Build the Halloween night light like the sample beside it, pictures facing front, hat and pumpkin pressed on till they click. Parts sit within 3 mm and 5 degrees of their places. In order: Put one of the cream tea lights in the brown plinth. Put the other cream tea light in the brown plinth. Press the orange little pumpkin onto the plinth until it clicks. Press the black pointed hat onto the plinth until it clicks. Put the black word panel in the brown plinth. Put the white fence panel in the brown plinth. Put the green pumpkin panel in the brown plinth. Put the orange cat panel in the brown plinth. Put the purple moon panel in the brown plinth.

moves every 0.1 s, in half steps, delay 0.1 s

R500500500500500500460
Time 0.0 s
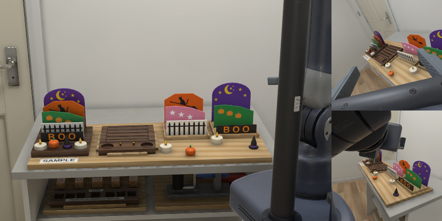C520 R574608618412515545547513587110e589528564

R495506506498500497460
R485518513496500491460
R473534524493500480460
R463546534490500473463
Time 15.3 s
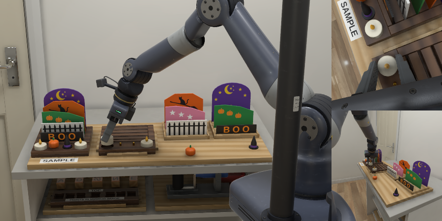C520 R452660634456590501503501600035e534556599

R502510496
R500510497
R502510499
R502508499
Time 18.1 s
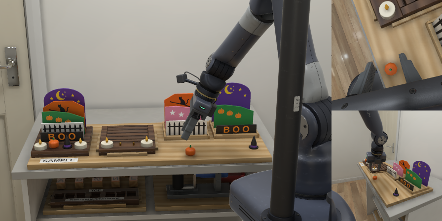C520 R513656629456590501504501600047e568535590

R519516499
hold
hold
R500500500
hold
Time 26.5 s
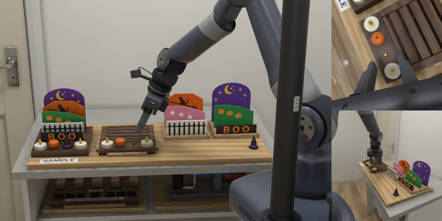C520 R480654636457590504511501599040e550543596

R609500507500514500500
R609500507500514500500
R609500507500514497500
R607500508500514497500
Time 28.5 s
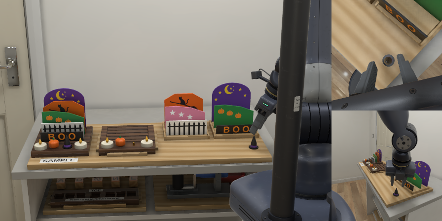C520 R565657644463591519548501588040e588532589

R493544500
R494552499
R496544498
R499532498
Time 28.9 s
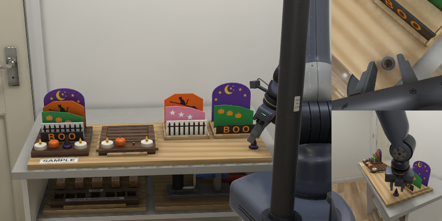C520 R564666644462591519548501588040e588535598

R502518499
hold
hold
hold
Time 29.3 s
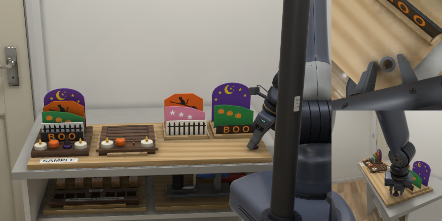C520 R564670644462591520548501588040e587537603

R500500500500500500461
hold
hold
hold
hold
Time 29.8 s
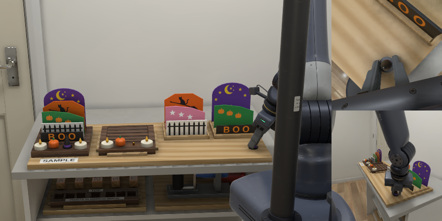C520 R564670644462591520548501588019e587537604

hold
hold
hold
R489480498500498500500
R473464497500496500500
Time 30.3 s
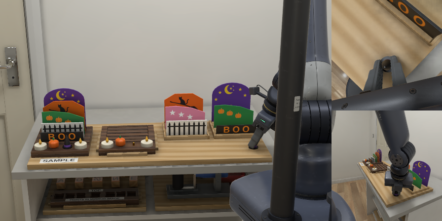C520 R563669644462591519548501588017e587537603

R444464494500492500500
R414472494500486500500
R398478493500484500500
R393480492501484502500
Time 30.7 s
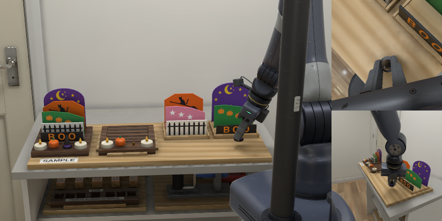C520 R552663643462591517542501591017e582534596

R394482491500484503500
R394482491500484503500
R393482492500484503500
R393482492500484500500
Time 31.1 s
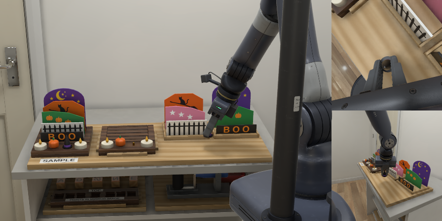C520 R525659640460591512530501595017e573535593

R394482491500484500500
R394482491500486503500
R394482491500486503500
R394482491498484501500
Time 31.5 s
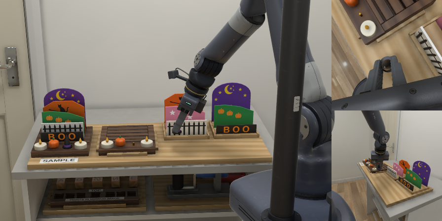C520 R502655638459591507519501598017e564537593

R391486490501484502500
R398496493501484502500
R414514494501486502500
R434530494498490501500
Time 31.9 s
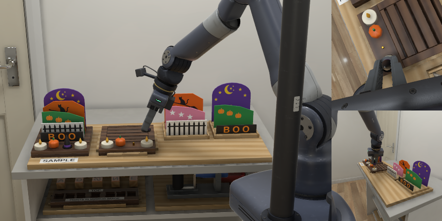C520 R479653636458591502507501600017e553542595

R462534495
R487530499501498502500
R500516500
hold
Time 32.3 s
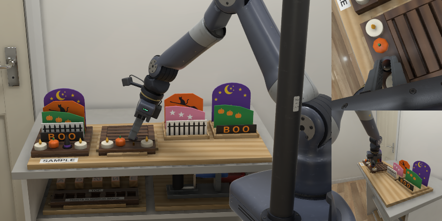C520 R472660635458591501503501600017e545548599

hold
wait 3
R504498499
hold
hold
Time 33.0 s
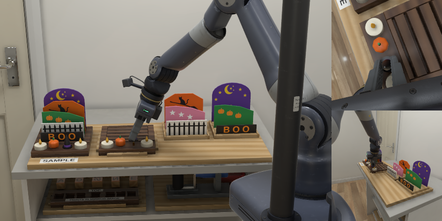C520 R472660635458591501503501600017e544548599

hold
R502502499
R502508499
R502510499
R502510499
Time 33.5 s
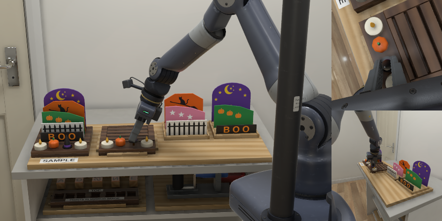C520 R472662635458591501503501600017e544548599

R504512499
R504516499
R502520499
R502518499
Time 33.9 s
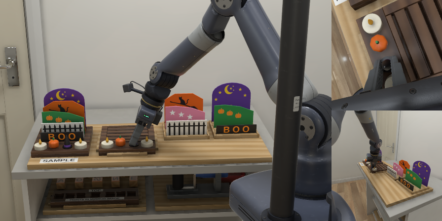C520 R472665635458591501503501600017e543550600

R502520499499500498500
R502524499
R502526499
R502524499
R502514499
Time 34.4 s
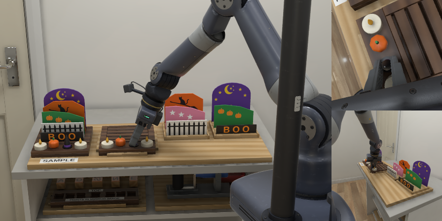C520 R472665635457590501504501600017e542550600

R502506499
R502498499
R502492499
R502490499
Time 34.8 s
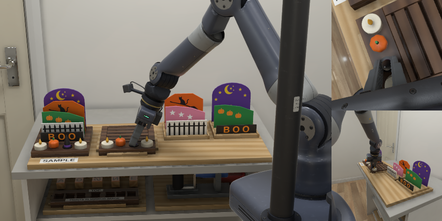C520 R472665635458591501504501600017e543550600

hold
hold
hold
R503498500
R503500500501500502513
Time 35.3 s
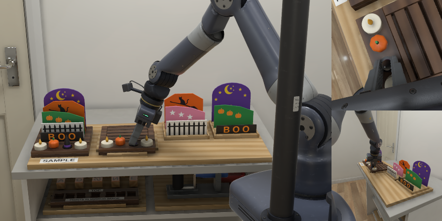C520 R472664635458591500503502600017e543550600

R503500500
hold
hold
R502496499
R504476499
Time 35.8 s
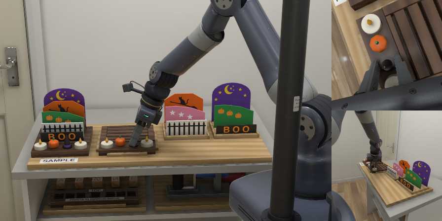C520 R472664635458591500503501600030e543550600

R512454503500500500493
R542448514500498500500
R572454524
R588470530500498500500
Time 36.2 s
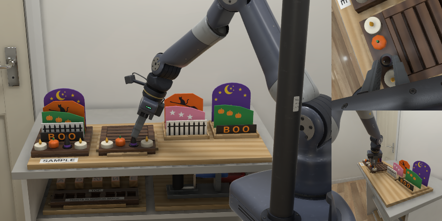C520 R476657637458591500503501600023e548546598

R595484532500496500500
R598492533500496500500
R598494533500496500500
R598494533500496500500
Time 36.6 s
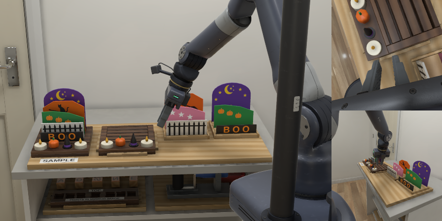C520 R495652644457590499500501600023e560540599

R595494532500496500500
R595496532500496497500
R599494534500496497500
R597494531500496500500
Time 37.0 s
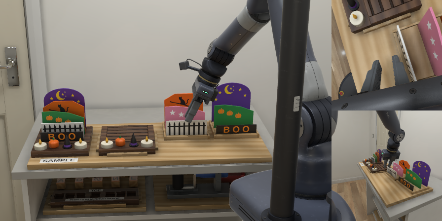C520 R516651651457590498497501600023e570538600

R595496532500496500500
R595496532500496500500
R594498533
R583510529500498500500
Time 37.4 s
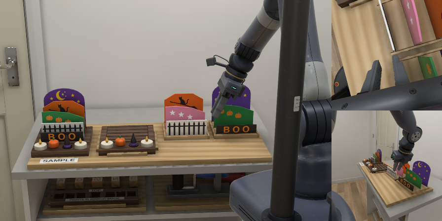C520 R535650658457590497495500600023e579538603

R565522522
R538526512500498497500
R516526505
R504516499
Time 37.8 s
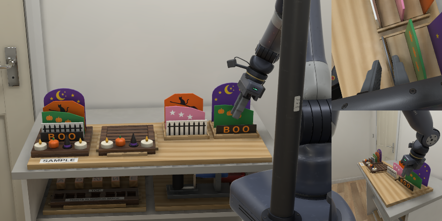C520 R551654664457590496493500600023e584540608

R502504499500500500500
hold
hold
hold
